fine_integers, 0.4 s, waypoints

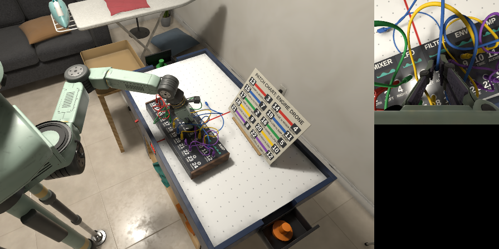R 721 -105 839, 29 -25 -92, -65 -76 0, 11. Base. Camera 201 -526 1660, 47 41 -78, 66 -75 0
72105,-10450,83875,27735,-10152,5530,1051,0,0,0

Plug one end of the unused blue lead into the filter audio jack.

72031,-10374,83876,27789,-10160,5302,2070,-9,-20,-1
